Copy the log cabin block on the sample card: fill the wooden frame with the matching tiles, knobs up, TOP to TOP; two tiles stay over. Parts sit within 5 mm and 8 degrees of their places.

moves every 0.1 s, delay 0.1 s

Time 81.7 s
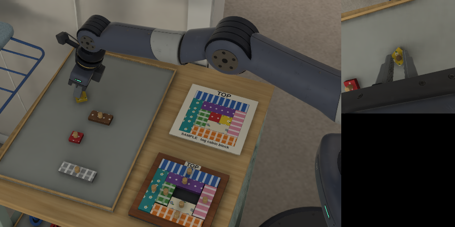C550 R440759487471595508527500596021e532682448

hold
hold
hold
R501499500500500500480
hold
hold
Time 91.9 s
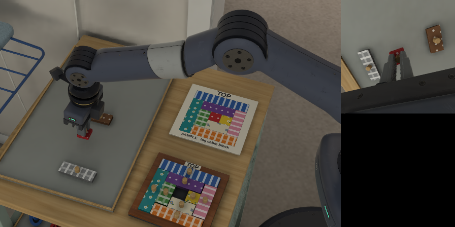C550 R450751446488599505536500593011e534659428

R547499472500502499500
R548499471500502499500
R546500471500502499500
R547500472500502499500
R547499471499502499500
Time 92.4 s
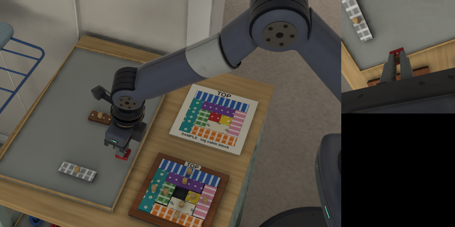C550 R475751430488599505540500592011e546638420

R546499472499502500500
R545500473500502500500
R542502475
R535505479499501499500
R527508484499502499500
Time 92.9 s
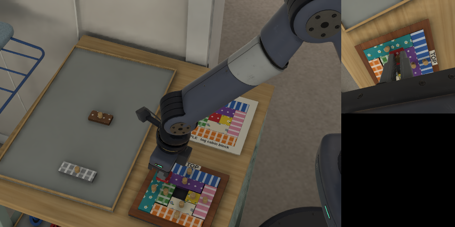C550 R499751415488599506543500590011e558626412

R516507491
R507503496500500500500
hold
hold
hold
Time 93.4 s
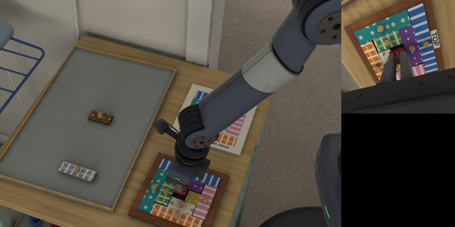C550 R507754410489599505544500590011e560625409

hold
R500500501
R500501501
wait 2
R501499501
hold
R501501500
R501505500
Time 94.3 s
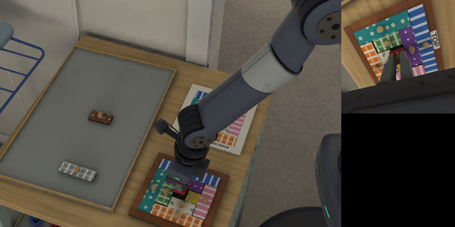C550 R507754410489599505544500590011e559625409

R501508500
R501509500
R501508500
R501507501
R500506501
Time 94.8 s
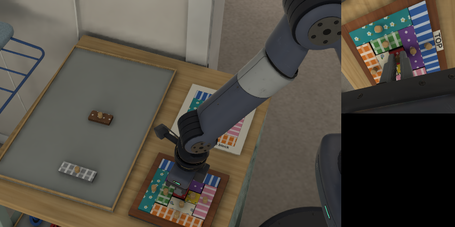C550 R507759410489599505544500590011e557628409

R500504500
R501502500
R501502500
hold
hold
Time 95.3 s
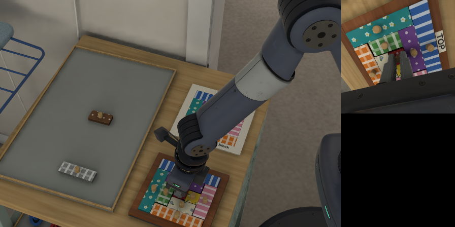C550 R507761410489599505544500590011e555629409

hold
R501499501500500500510
hold
hold
hold
R501494500
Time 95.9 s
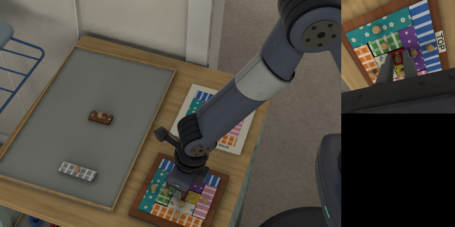C550 R507761410489599505544500590021e555629409

R501485500
R500477501
R500473501
R500478500
R501489500
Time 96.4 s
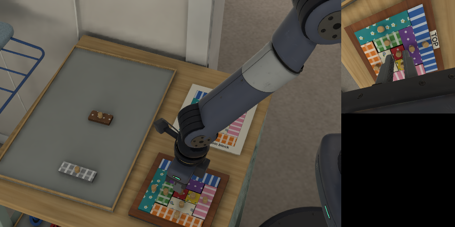C550 R507752410489599505544500590021e561624409

hold
hold
hold
R506491498500500499540
R512481495499500498540
R519469491498500497540
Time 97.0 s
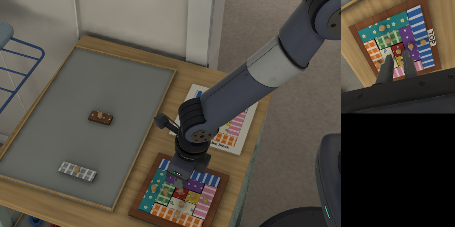C550 R507748410490599505544500590024e564622409

R524462489498500495540
R527460488498500495540
R525462489498500495540
R520469491498500496540
R514478494498500497540
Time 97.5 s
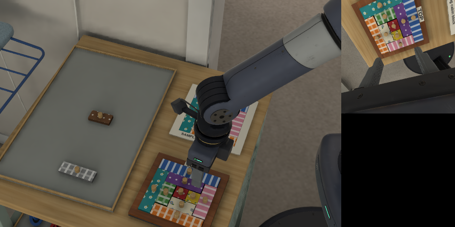C550 R519729404497600502544500590069e582613409

R508489497499500498532
hold
hold
hold
hold
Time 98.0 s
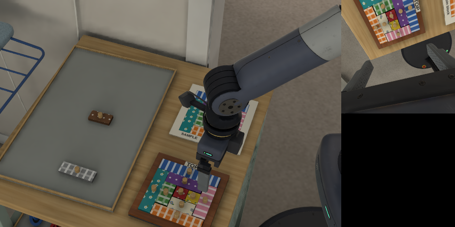C550 R523723402499600500544500590110e588611409

hold
hold
hold
hold
hold
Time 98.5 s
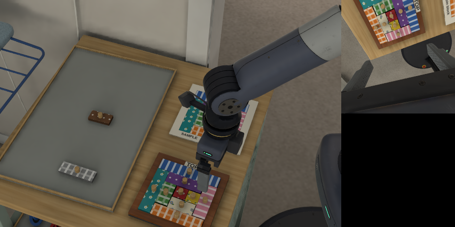C550 R523723402500600500544500590110e588611409

hold
hold
hold
hold
hold
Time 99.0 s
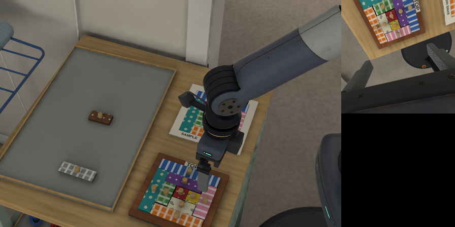C550 R523723402500600500544500590110e588611409

done
